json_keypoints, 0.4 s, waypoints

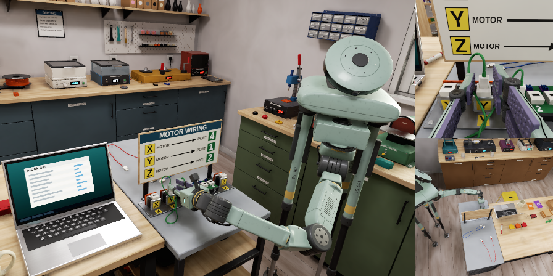R 569 -556 98, -55 -81 -20, -83 56 0, 25. Base. Camera 1481 -187 704, -89 -26 -38, -31 95 9
{"arm": {"points": [634.5, -458.2, 121.9, 587.7, -568.4, 98.3, 550.3, -543.4, 98.4]}, "base": [0.0, 0.0, 0.000]}

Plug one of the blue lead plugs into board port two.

{"arm": {"points": [627.8, -404.9, 191.2, 628.9, -526.5, 147.9, 541.0, -490.5, 148.8]}, "base": [-0.1, -0.2, 0.000]}
